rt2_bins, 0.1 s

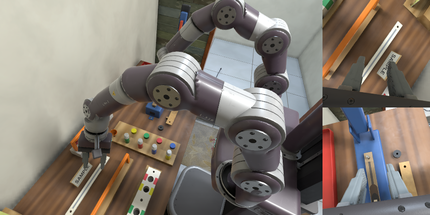R 470 -244 135, 6 -53 -84, -100 -8 -2, 40. L 493 316 125, -2 36 -93, 84 51 18, 44. Base. Camera 208 466 730, 26 -61 -75, -88 -46 8

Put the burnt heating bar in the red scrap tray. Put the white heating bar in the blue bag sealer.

0 131 130 128 126 128 130 147 131 144 119 137 139 109 136 128 128 128
